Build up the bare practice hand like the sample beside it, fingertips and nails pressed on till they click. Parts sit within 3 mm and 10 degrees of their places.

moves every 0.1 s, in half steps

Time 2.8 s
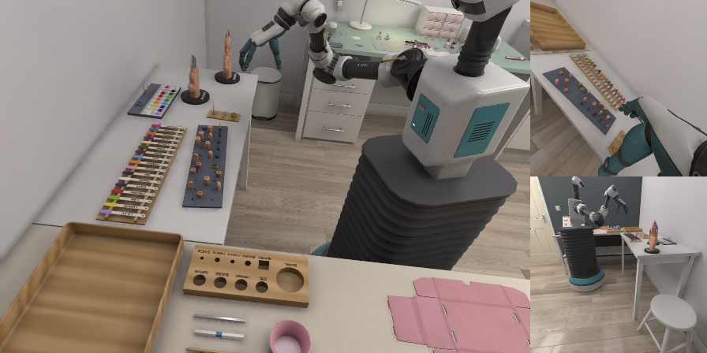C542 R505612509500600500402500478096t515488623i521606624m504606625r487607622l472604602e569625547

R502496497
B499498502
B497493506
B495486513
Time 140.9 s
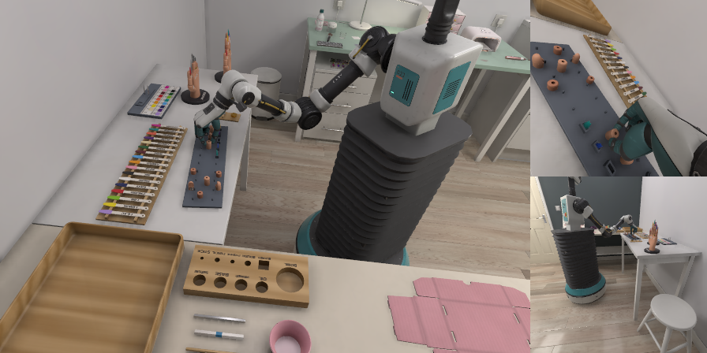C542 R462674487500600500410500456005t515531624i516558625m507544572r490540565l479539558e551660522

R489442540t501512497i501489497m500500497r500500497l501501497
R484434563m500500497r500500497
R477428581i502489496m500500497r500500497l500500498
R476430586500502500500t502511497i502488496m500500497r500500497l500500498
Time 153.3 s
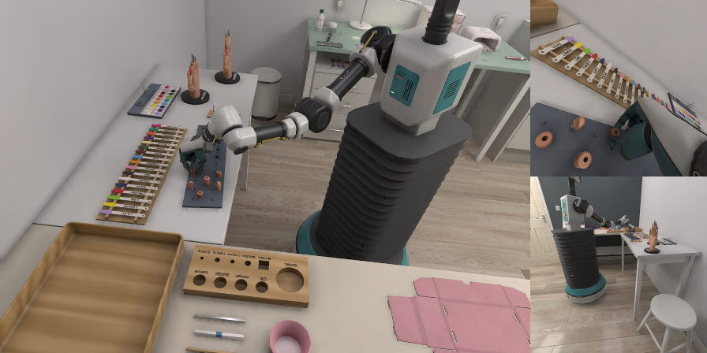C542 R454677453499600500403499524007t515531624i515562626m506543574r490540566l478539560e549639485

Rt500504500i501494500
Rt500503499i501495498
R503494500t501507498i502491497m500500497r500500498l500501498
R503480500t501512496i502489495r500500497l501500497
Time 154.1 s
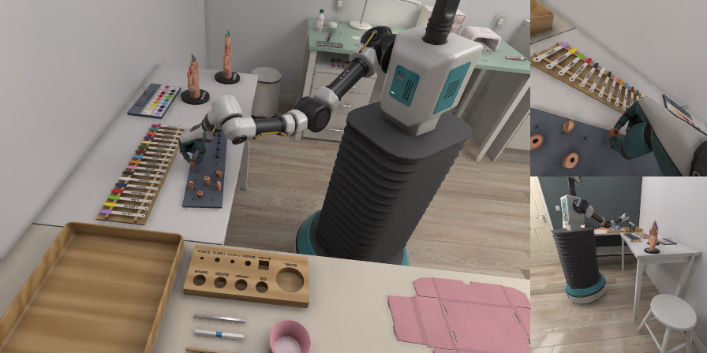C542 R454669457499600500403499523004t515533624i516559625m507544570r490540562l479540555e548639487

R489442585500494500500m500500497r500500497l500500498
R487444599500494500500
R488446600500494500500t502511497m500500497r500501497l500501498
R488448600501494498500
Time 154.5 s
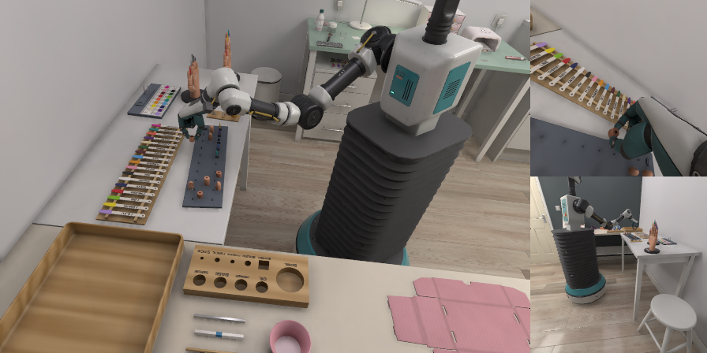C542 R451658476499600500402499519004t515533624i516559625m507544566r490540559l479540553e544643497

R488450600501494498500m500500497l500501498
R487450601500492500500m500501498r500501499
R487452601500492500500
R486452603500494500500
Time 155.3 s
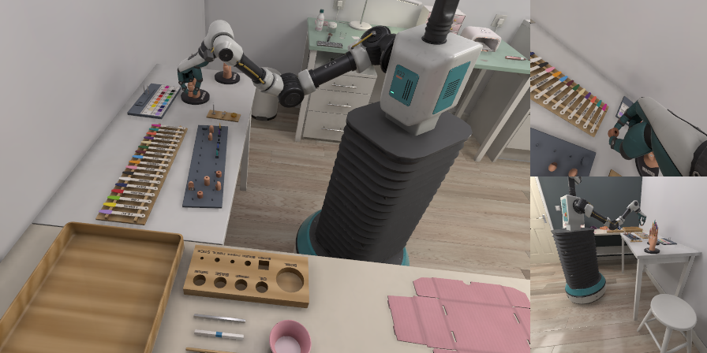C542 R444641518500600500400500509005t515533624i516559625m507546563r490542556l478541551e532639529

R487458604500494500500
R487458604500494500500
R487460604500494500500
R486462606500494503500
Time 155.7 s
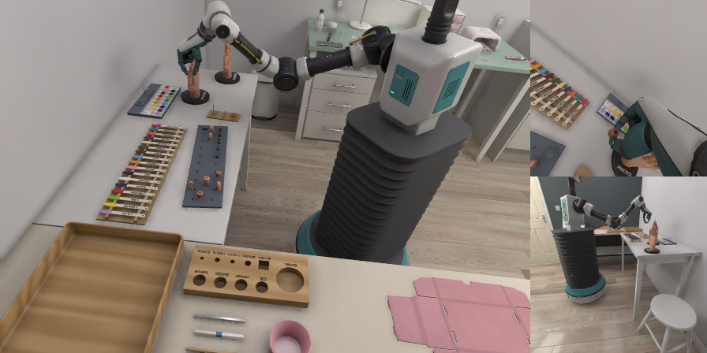C542 R441633539500600500400500504005t515533624i516559625m507546563r490542556l478541551e529632546

R486464606500494503500
R487470601500494500500
R488474597500496500500
R489484585
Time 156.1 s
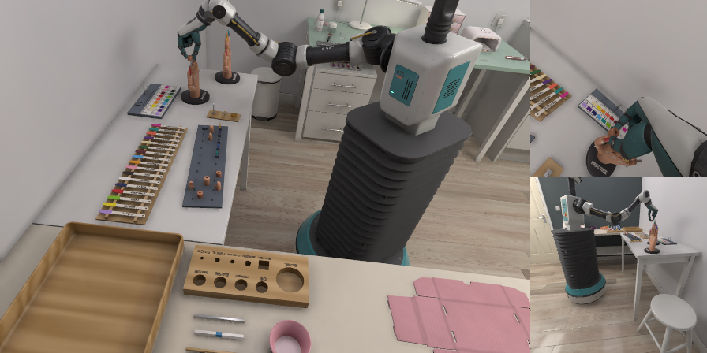C542 R438627560500600500400500500005t515533624i516559625m507546563r490542556l478541551e529623558

R493492571
R497506543
R501514521502500501500
R504516505
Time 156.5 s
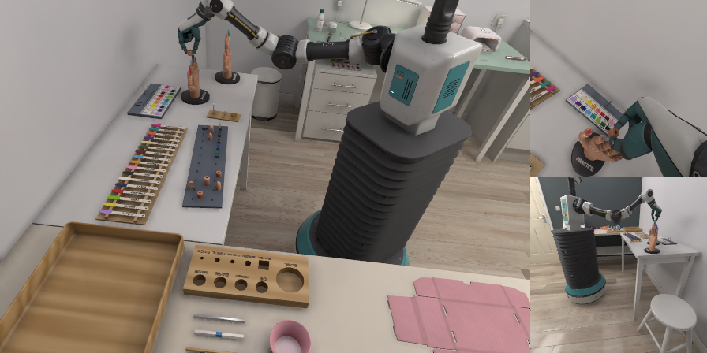C542 R436629571500600500400500500005t515533624i516559625m507546563r490542556l478541551e530620563

R503506500
hold
hold
hold
R504496501
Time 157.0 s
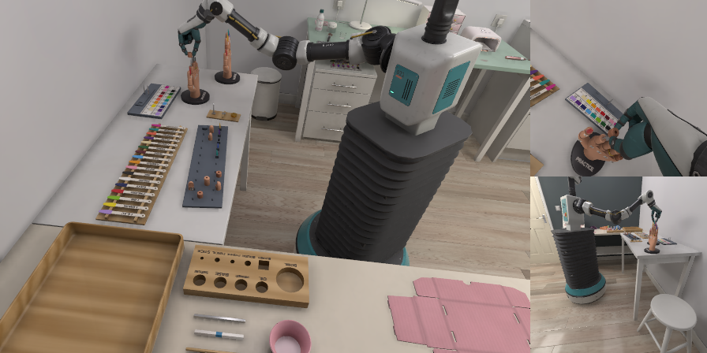C542 R436630571499600501400499500005t515533624i516559625m507546563r490542556l478541551e530620563

hold
hold
R504496498
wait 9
R506498499
R507502501500500497500
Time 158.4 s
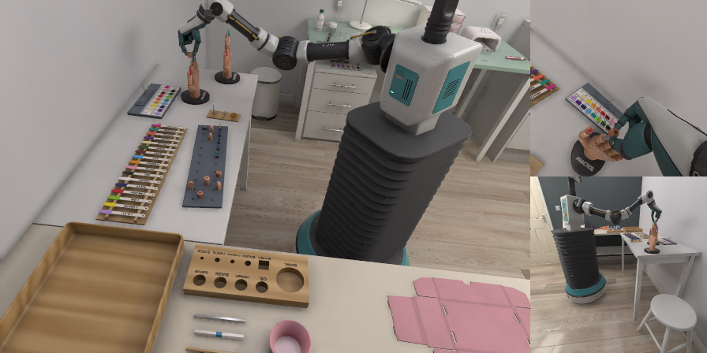C542 R436630571499600501400499500005t515533624i516559625m507546563r490542556l478541551e530621563

R507506501
R506508499
R504508498
R503508500
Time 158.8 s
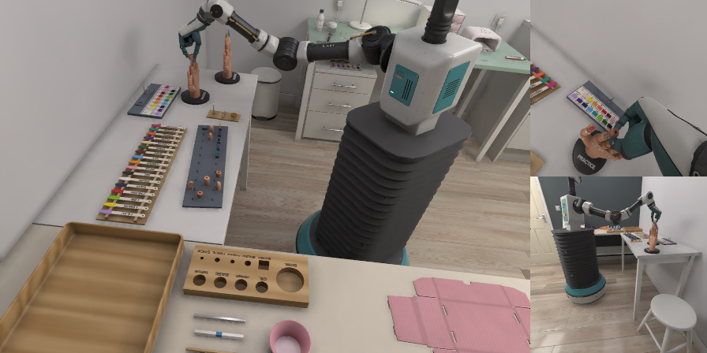C542 R437633571501600501400501500005t515533624i516559625m507546563r490542556l478541551e531621564

R503508500
R506508499
hold
hold
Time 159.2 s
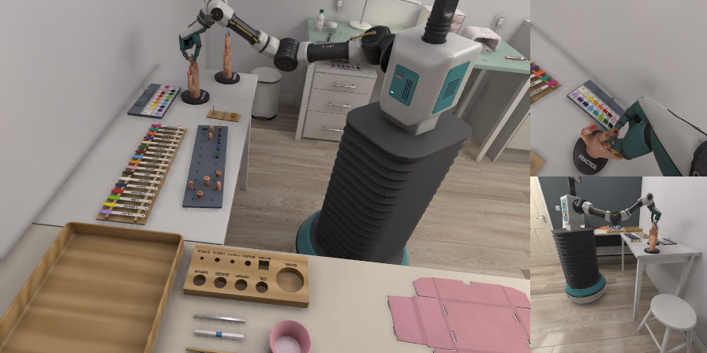C542 R437635571501600500400501500005t515533624i516559625m507546563r490542556l478541551e532623565

hold
R503506500
R503514500
R503518500
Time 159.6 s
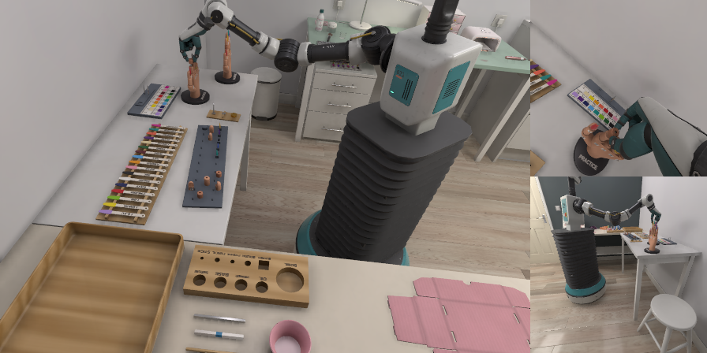C542 R436637571501600500400501500005t515533624i516559625m507546563r490542556l478541551e532623565

R506514499t501509497i501492498r500501500
R506510499t500503499i500497499
R504504498t500499500i500501500r500499500
R503500500t500496500i500503499r500499500
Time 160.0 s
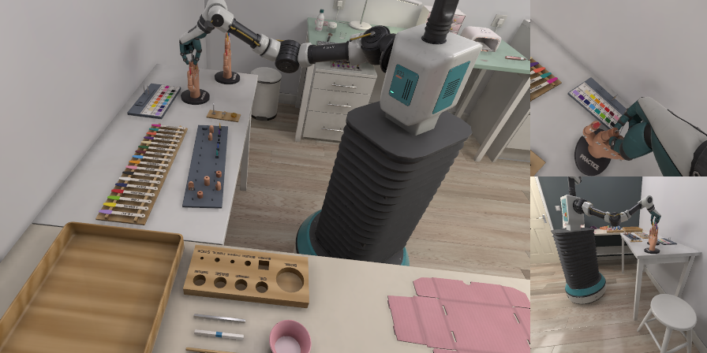C542 R437640571501600500400501500007t515531624i515561625m507546563r490542556l478541551e533625566

Rt500495500i500505500
hold
Rm500500502r500499502l500499502
R504492498i500502500m500498506r500499506l501498505
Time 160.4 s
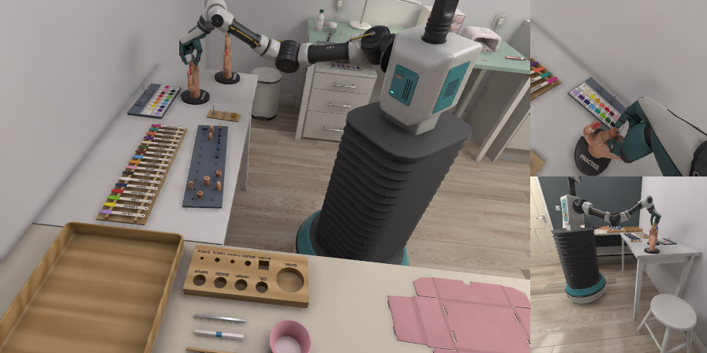C542 R436640571501600500400501500013t515527624i515565625m507545564r490541558l478541552e533625566

R504478498m500499504l500499504
R504462498m499499507
R506452495500498500500m499501504r500500502l500500502
R508456486t500499500i499501500m500501504r500500502
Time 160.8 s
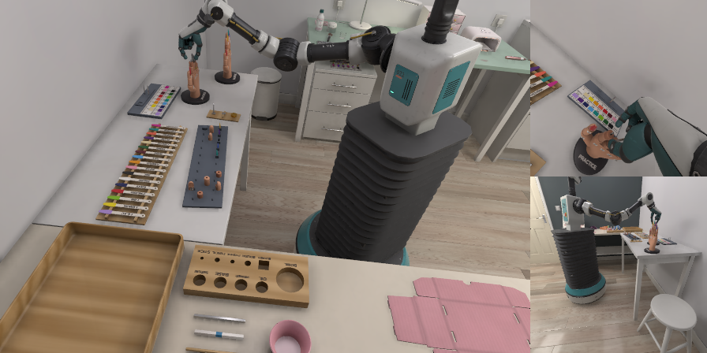C542 R437633571501600500400501499014t515527624i516567625m506544571r490540563l478540556e531622565

R511470463500494500500m500500502r500500502
R516484437500490500500m500500502r500500502l500500502
R524498414500486500500r500500502
R526506401500484500500m500500502
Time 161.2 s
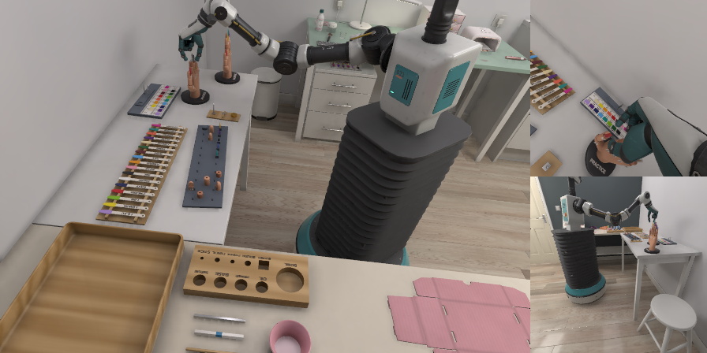C542 R440631557501600501400501492015t515526624i515568625m506544573r490540565l478540558e531625561

R528512395500482500500l501500501
R528514395500480500500m500499501
R530516394500478500500
R528518395498478499500
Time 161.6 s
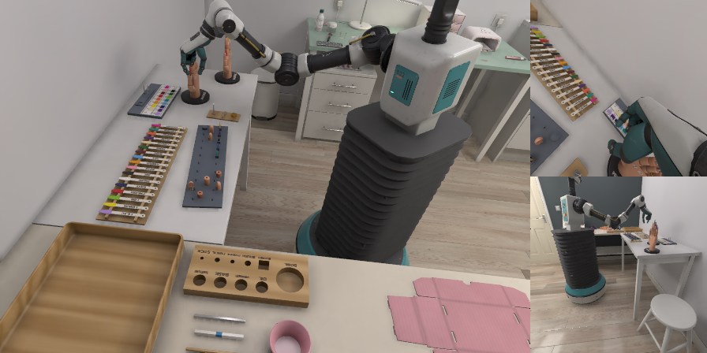C542 R445635536500600501403501478015t515526624i515568625m506543574r490541566l479540559e532632554

R525518396498478499500
R525520396500476500500
R527520394500474500500
R528522395500474500500
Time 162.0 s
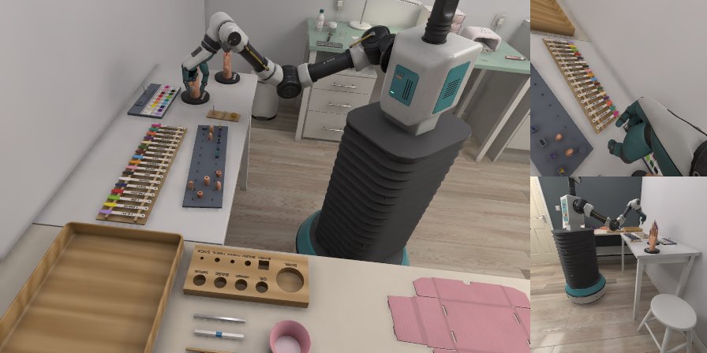C542 R450640514501600501408501461015t515526624i515568625m506543574r490541566l479540559e532639541

R527522397500476500500
R526524398500476500500
R527524397497476500500
R526526398497476500500
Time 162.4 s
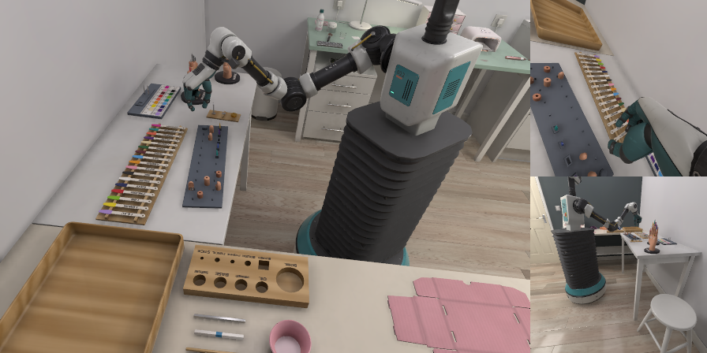C542 R455646493500600500416501446015t515526624i515568625m506543574r490541566l479540559e535644526

R527526400500476500500
R526526398500476500500
R526528398500478500500
R526532398500478500500
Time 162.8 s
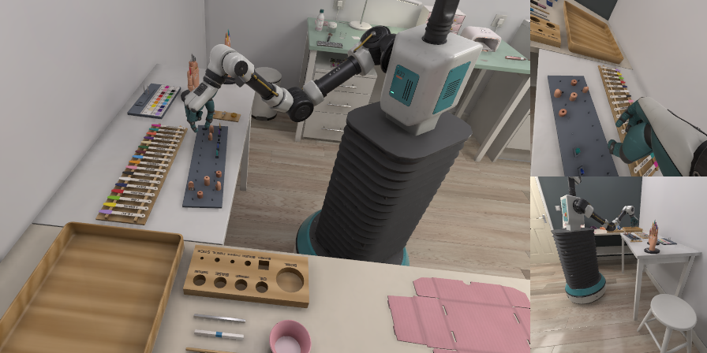C542 R460652473501600501426501433015t515526624i515568625m506543574r490541566l479540559e539645511

R526532401499480502500
R526532401499482502500
R527534404499484502500
R524536407500486500500
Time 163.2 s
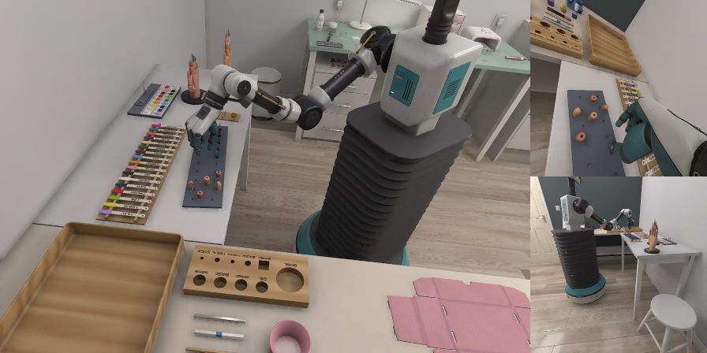C542 R464660453500600500435500424015t515526624i515568625m506543574r490541566l479540559e545645498

R520536422500490500500
R517532439500494500500
R512530461
R507524478
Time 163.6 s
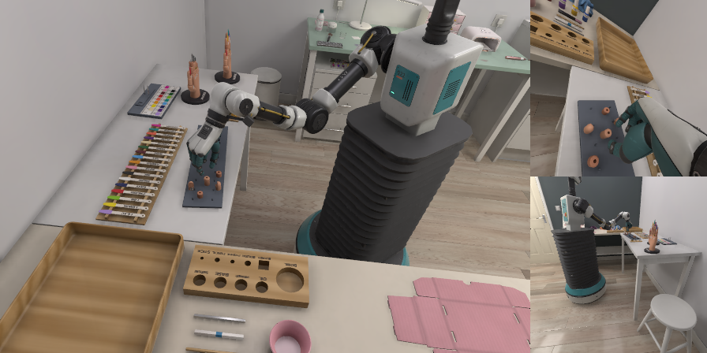C542 R467667441501600501438501422015t515526624i515568625m506543574r490541566l479540559e548644491

R505516491
R504504498499500502500
hold
R503498500
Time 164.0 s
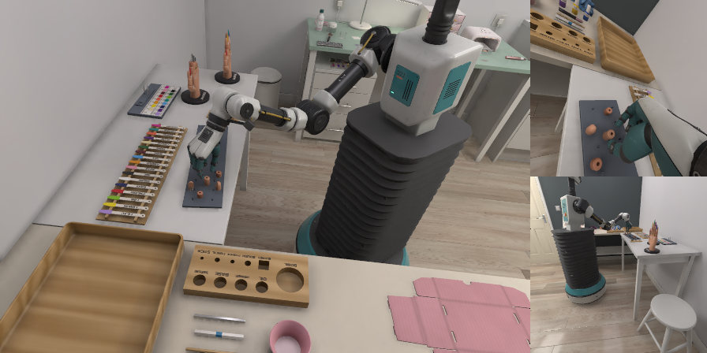C542 R467669441500600500438500422015t515526624i515568625m506543574r490541566l479540559e549645491

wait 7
R502496501
hold
hold
hold
hold
hold
hold
R500508500
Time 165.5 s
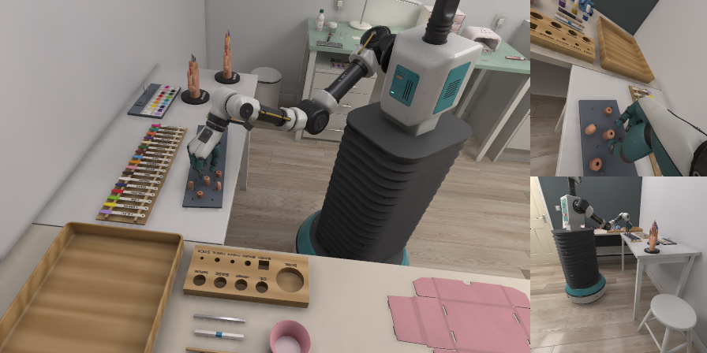C542 R467669441500600500438500422015t515526624i515568625m506543574r490541566l479540559e549645491

R500518500
R500522500
R501516498t500504500i500495500
R503510500
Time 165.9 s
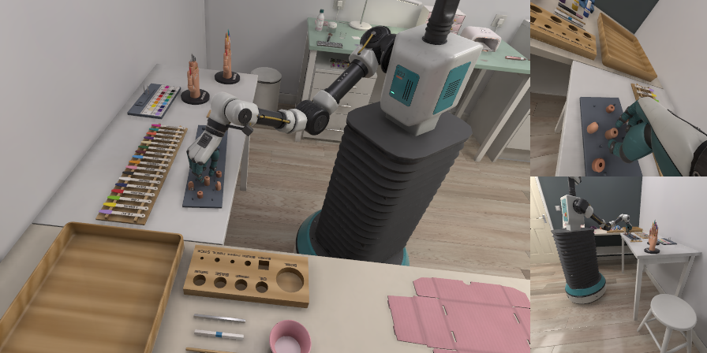C542 R466674441500600500438500422012t515528624i515566625m506543574r490541566l479540559e550645491

R503506500t500504500i501495500
Rt500503500i501495500
Rt500503500i501495500
Rt500503500i500495500
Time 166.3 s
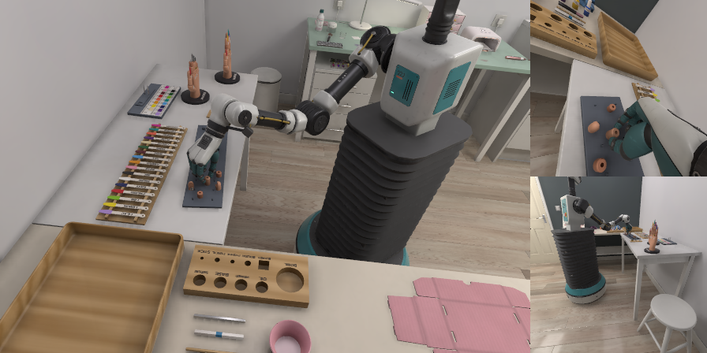C542 R466674441500600500438500422006t515531624i516561626m506543574r490541566l479540559e550646492

Rt500501500i500498500
R502494501t500505499i500495498m500500499r500500499
R502484507500502500500t501509497i502491496m500500497r500500497l500500497
R499468517500504500500t501511496i502489496
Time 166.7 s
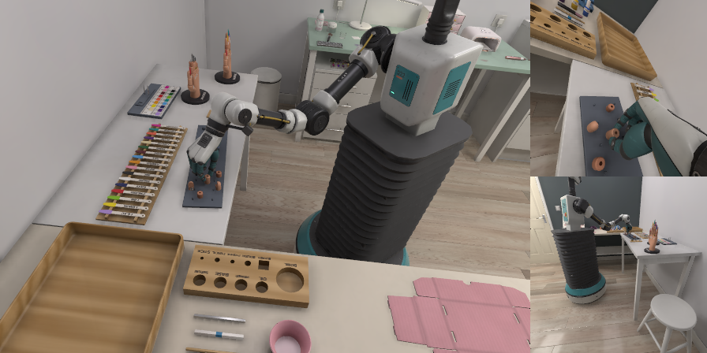C542 R466673442500600500437500422004t515532624i516559625m506543572r490540564l479540558e550646492

R494454541500508500500m500500497r500500497
R488448564500510500500t501511497m500500497r500500497l501501498
R485448582500514500500m500500497l501501498
R484448589500516500500m500500497r500500497l501501498
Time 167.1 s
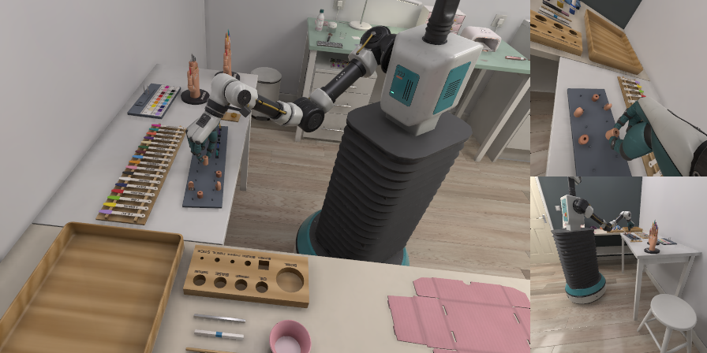C542 R463663455500600500431500428004t515533624i516559625m506544569r490540561l479541555e547647498

R482450592500516500500m500500497l500500498
R480450594500518500500m500500497r500501497l500500498
R482452595500520500500
R482452595500520500500m500500497r500501498l500501498
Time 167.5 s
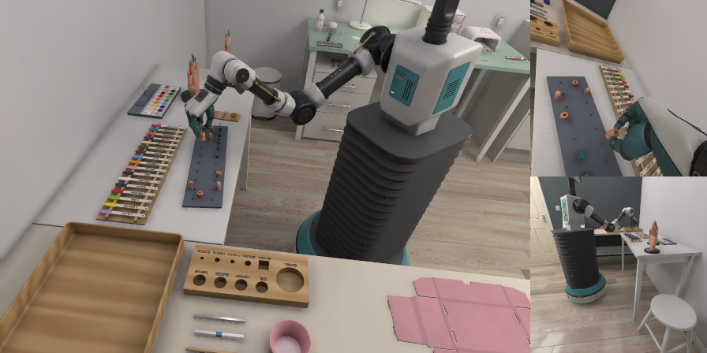C542 R459654475500600500422500437004t515533624i516559625m507544565r490541558l479541552e541647510

R482454595501522498500
R481454596501522498500
R482456595500522500500m500501499r499501499
R482456598500522500500
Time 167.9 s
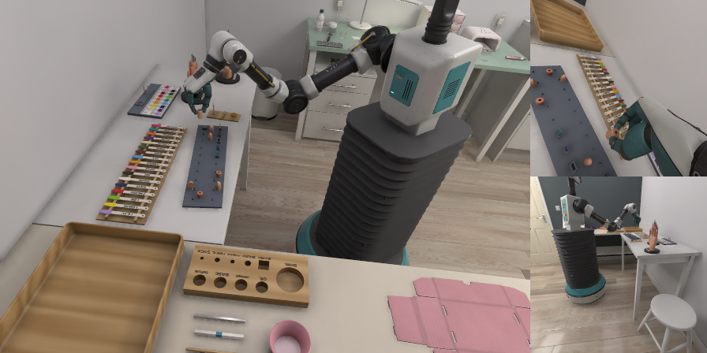C542 R455645495500600500413500450004t515533624i516559625m507544563r490542557l478542551e536645523

R481458596500522500500
R481458596502524501500
R481458596502524501500
R482458598500522500500
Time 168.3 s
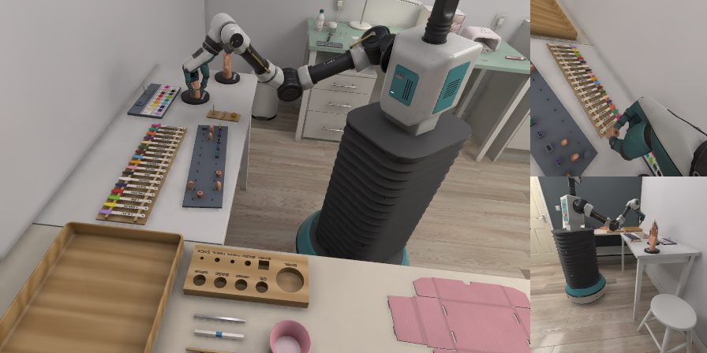C542 R450638515500600500406500465004t515533624i516559625m507545563r490542556l478542551e533640537

R482460598500522500500
R482460598500522500500
R481460596502522501500
R482462598502520501500
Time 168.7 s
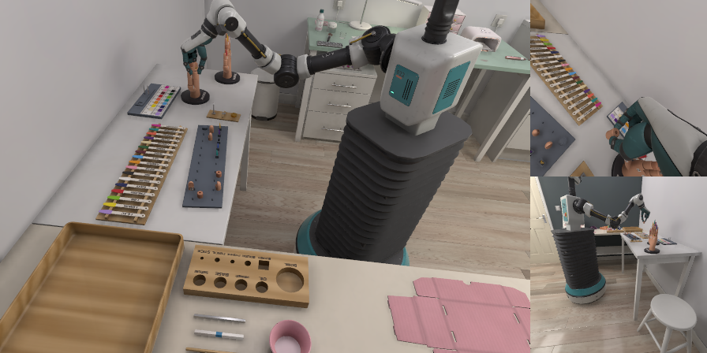C542 R446630535500600500402500480004t515533624i516559625m507545563r490542556l478542551e531633550

R482464598502518501500
R481464599500518500500
R481466599500518500500
R482468598502516501500
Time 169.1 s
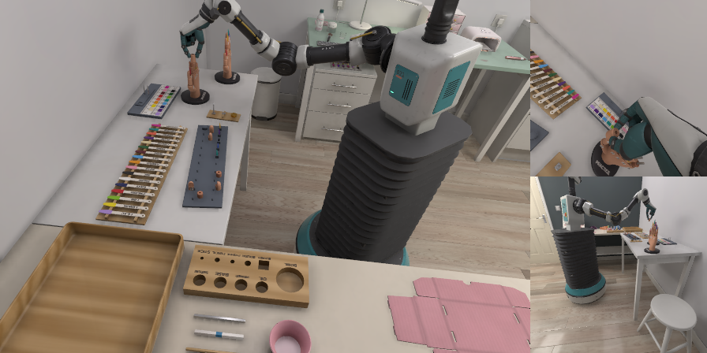C542 R441624556500600500400500493004t515533624i516559625m507545563r490542556l478542551e529624558

R483472596502514501500
R484476589502512501500
R487484579502508501500
R491496561
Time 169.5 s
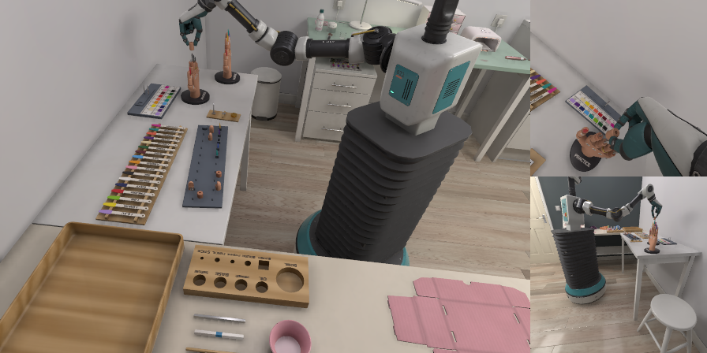C542 R437621573500600500400500499004t515533624i516559625m507545563r490542556l478542551e528615561

R496508538
R499514517
R503514502
hold
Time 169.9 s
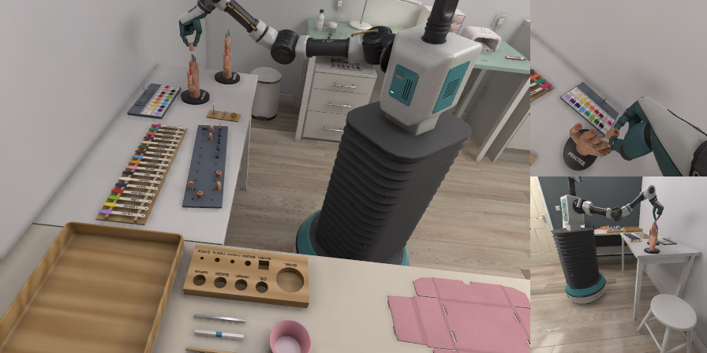C542 R437624577500600501400500499004t515533624i516559625m507545563r490542556l478542551e528615563

R504498498
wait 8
R505496496
hold
hold
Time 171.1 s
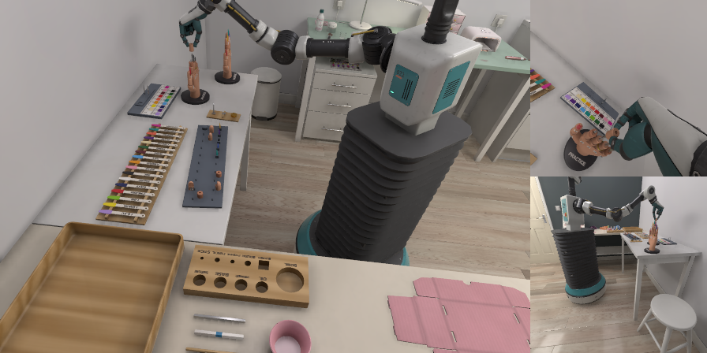C542 R437624577500600501400500499004t515533624i516559625m507545563r490542556l478542551e529615563

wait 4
R506498499
R507502501499500502500
R506506502498500503500
R504508501
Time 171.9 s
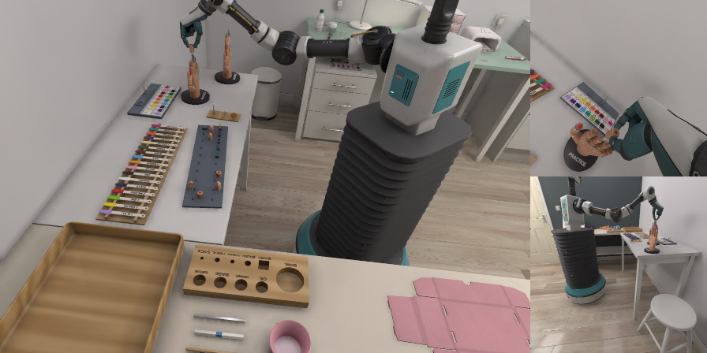C542 R437625577499600500400499499004t515533624i516559625m507545563r490542556l478542551e530616565

R504510498
R504508498
R504508498
R506506499
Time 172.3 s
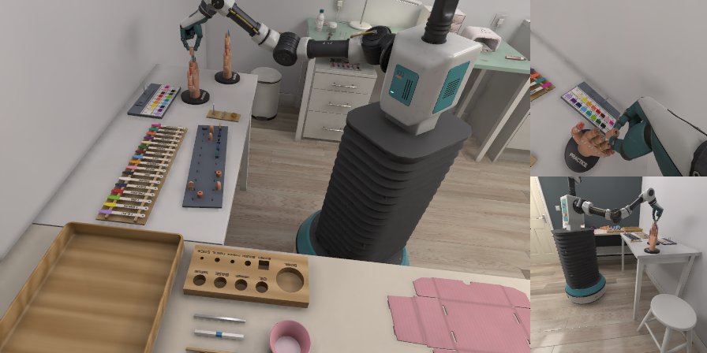C542 R437628577499600500400499499004t515533624i516559625m507545563r490542556l478542551e531618567

hold
hold
R503496500
hold
